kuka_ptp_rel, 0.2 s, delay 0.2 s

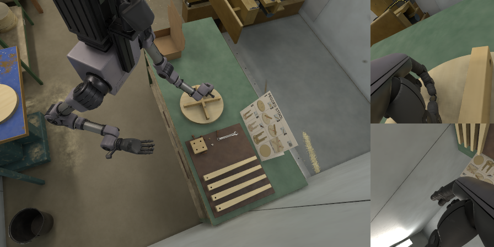R joints -50 15 135 0 25 -172, 310 -284 1374, 53 17 83, 81 18 -56, 96, tips 15 -12 123, 26 105 124, 5 106 125, -16 106 122, -40 102 103. L joints 15 7 44 -35 -59 101, 445 447 894, 0 0 -100, -10 -99 0, 2, tips 16 -33 108, 22 -56 109, 5 -43 64, -12 -41 57, -27 -39 53. Torso joints 738. Base. Camera 591 -510 2409, -12 38 -92, 91 42 5

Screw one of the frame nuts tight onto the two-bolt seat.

R: PTP_REL {A1 -0.05, A2 0.04, A3 0.03, A4 0.08, A5 0.01, A6 -0.08}
L: PTP_REL {A1 0.20, A2 -0.11, A3 4.44, A4 1.83, A5 -7.67, A6 2.05}
L: GRIP(0.0)
